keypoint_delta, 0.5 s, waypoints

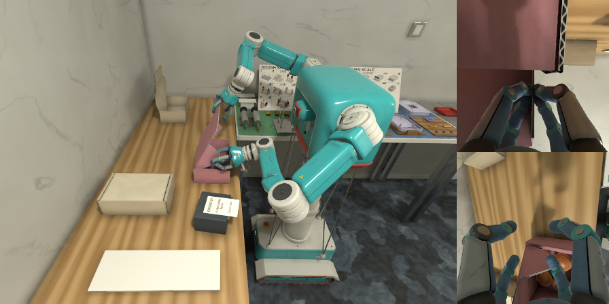R -24 490 1019, -46 86 24, 52 47 -71, 62, tips 0 -38 123, 38 0 123, 0 38 123, -38 0 123. L -42 580 736, -95 32 0, 23 69 -69, 1, tips 0 7 122, 7 0 123, 0 -7 122, -8 0 122. Base. Camera 692, 2 59 81, 100 -3 0

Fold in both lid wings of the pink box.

R418425471554555455574505461t500500500i500500500m500500500r499500500 L500501501498497502500504496t501476482i464500467m502534467r533500470 B500500501
